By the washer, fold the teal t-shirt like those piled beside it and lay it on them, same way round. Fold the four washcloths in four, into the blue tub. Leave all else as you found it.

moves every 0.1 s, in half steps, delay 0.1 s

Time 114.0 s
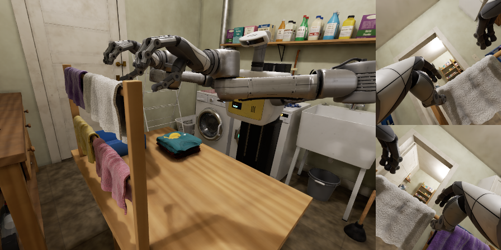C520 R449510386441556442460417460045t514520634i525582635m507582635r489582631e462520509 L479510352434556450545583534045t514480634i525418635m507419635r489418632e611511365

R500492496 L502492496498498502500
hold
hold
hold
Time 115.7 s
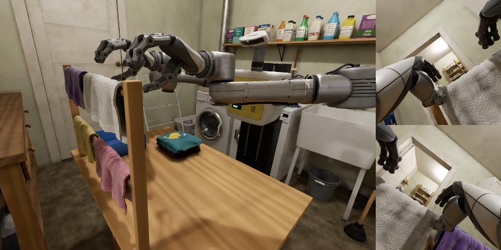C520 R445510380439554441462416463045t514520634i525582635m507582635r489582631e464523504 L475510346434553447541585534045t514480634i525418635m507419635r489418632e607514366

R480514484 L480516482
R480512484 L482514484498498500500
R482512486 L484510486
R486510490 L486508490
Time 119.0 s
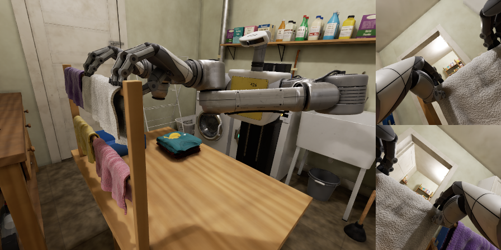C520 R438515374438552441462415464018t515531635i526566637m506566637r488564632e465525500 L469515339434552446541585533019t515471635i526436637m507435636r489437632e601518367

Rt502515496 Lt502484496i498509496m500508497r500504498
Rt502515496r500497499 Lt502484496m500508497
Rt502515496 Lt502485496i499509497
Rt502515496 Lt502485496r500503499
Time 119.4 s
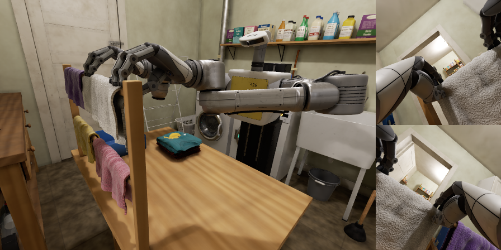C520 R438515374438552441462415464018t515531635i525566637m506566637r488564632e466525500 L469515339434552446541585533018t515470635i525436636m507436636r489437632e601518367

Rt502515496 Lt502485496
Rt502515496 Lt502485496
Rt502515496 Lt502485496
Rt502515496 Lt502485496
Rt502515496 Lt502485496
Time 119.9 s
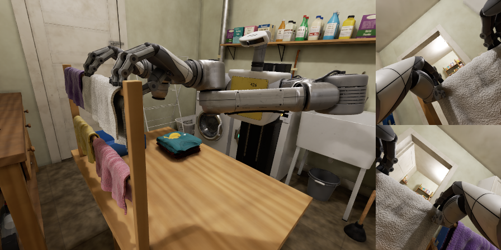C520 R438515374438552441462415464018t515531635i525566637m506566637r488564632e466525500 L469515339434552446541585533018t515470635i526436636m507436636r488437632e601518367

Rt502515496 Lt502485496
Rt502515496 Lt502485496
Rt502515496 Lt502485496
Rt502515496 Lt502485496
Rt502515496 Lt502485496
Rt502515496 L500500504t502485496
R502502504t502515496 L502500506t502485496
R504500506t502515496 L502498506t502485496
Rt502515496 L504498506t501485496
R506498506t502515496 L504496508t501485496
R508496508t502515496 L504496508t501486496
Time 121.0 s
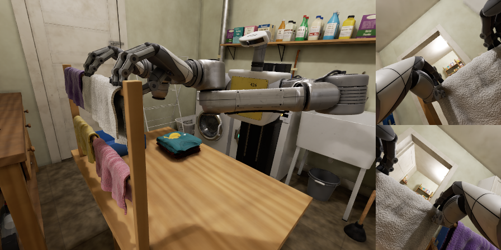C520 R438515374438552441462415464018t515532635i526566637m506566637r488564632e465525500 L469515340434552446541585533016t515468634i526436636m507436637r488437632e601518366

Rt502515496 L504498506t501487497
R502500506t501514496 L502500504t501490498r500502499
R498502502t500508498r500499500 L500500500t500493499
R500500502t500507498 L500498500t500493498
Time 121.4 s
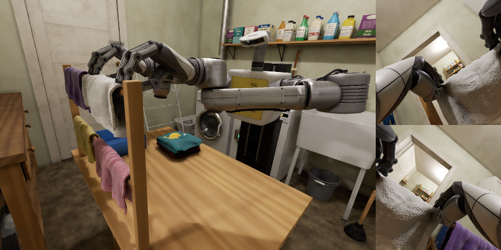C520 R440514375438552441462415464004t517539633i524559635m506561635r488561631e465525501 L470514341434552446541585533005t517461633i525440634m507440635r489440631e602517366

R502500504t500507498 L502498502t500493498i499505499
R502500504t500508498r500499500 L504498504t500493498m500504499
R504498504t500508498i499494498 L504496504t500493498
R504496506t500507498m500496499 Lt500492498i499505498
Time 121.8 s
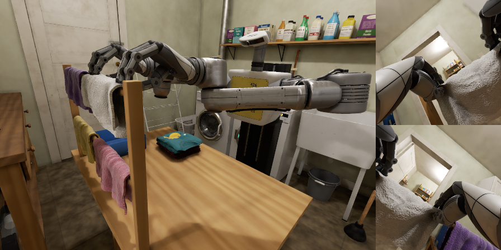C520 R440514375438552441462415464004t517540633i524559635m506561635r488561631e465525501 L471514341434553446541585533004t517461633i525441635m507441635r489441630e602517366

R504496506t500508498r500499500 L502494504t500492498m500504499
R504496506t500508498 L504494506t500492498
R504496506t500508497 L504494506t500492498i499506499
R504494506t500508497i499493498m500495498r500499500 L504494506t500491497m499504498
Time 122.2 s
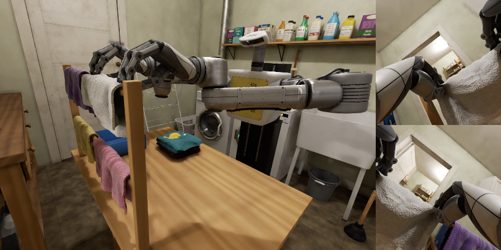C520 R441513376438553441462415464004t517540634i524559635m506561635r488560631e465525501 L471513341434553446541585533003t517461633i525441635m507442635r489441630e603517366

R504494504t500508497 L504494506t500491497i499506498
R504496504t500509498 L504496506t501491497i499506498m499505498
R506496506t501509497r500499500 L504496506t501491498
R504494506t501509497 L504496506t501491497e494496502
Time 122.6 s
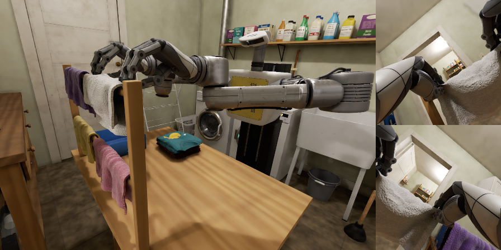C520 R441513376438553441462415464003t517540634i525558635m506559635r489559631e465524501 L472513342434553446541585533002t517461633i525442635m506442635r489441630e603516366

R504494506t501509497i499493498m500496499 L504494506t501490497e496494502
R504494506t501510497r500499500 L504494506t501490497
Rt501510497 Lt501490497
Rt501510497 Lt501490497
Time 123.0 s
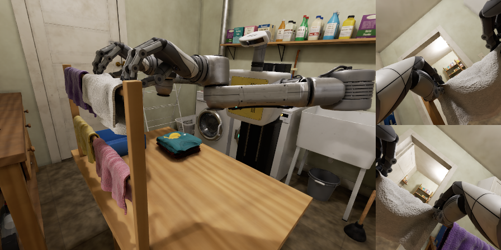C520 R442512377438553441462415464003t517539634i525557636m507559635r489558631e465524502 L472512343434553446541585533002t517461634i525442635m506443635r489441630e604515366

Rt501511497r500499500 Lt501490497
Rt501511497 Lt501490497
Rt501511497 Lt501490497
Rt501511496i499493497m500496498r500499500 Lt501490497
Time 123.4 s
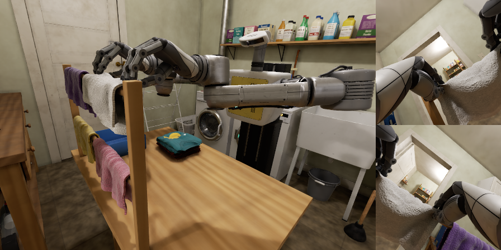C520 R442512377438553441462415464003t517539634i525557636m507559635r489557631e465524502 L472512343434553446541585533002t517461634i525442635m506443635r489441630e604515366

Rt501511496 L502496504t501490497
R502496506t501511496 Lt501490497
Rt501511497r500499500 Lt501490497
Rt501511497 Lt501490497
